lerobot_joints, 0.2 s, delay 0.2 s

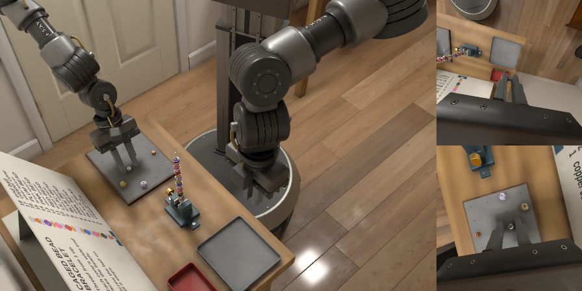R joints 81 25 -120 101 -33 -17 -85, 502 -95 37, 19 36 -91, 88 -47 -1, 25. L joints 112 26 -122 79 -71 24 118, 610 281 277, 0 -1 -100, 40 92 -1, 11. Torso joints 831. Base. Camera 1091 430 1045, -57 -26 -78, -41 91 0
{"right_j1.pos": 80.9, "right_j2.pos": 24.8, "right_j3.pos": -120.5, "right_j4.pos": 100.8, "right_j5.pos": -32.6, "right_j6.pos": -17.4, "right_j7.pos": -84.8, "right_grip.pos": 23, "left_j1.pos": 111.9, "left_j2.pos": 25.7, "left_j3.pos": -122.3, "left_j4.pos": 79.1, "left_j5.pos": -71.3, "left_j6.pos": 23.7, "left_j7.pos": 118.2, "left_grip.pos": 10, "t1.pos": 830.6, "forward.pos": 0.0, "left.pos": 0.0, "turn_left.pos": 0.0}

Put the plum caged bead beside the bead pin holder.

{"right_j1.pos": 87.4, "right_j2.pos": 21.9, "right_j3.pos": -117.0, "right_j4.pos": 104.5, "right_j5.pos": -39.5, "right_j6.pos": -15.6, "right_j7.pos": -76.2, "right_grip.pos": 23, "left_j1.pos": 111.9, "left_j2.pos": 25.7, "left_j3.pos": -122.4, "left_j4.pos": 79.1, "left_j5.pos": -71.3, "left_j6.pos": 23.7, "left_j7.pos": 118.1, "left_grip.pos": 0, "t1.pos": 830.8, "forward.pos": 0.0, "left.pos": 0.0, "turn_left.pos": 0.0}
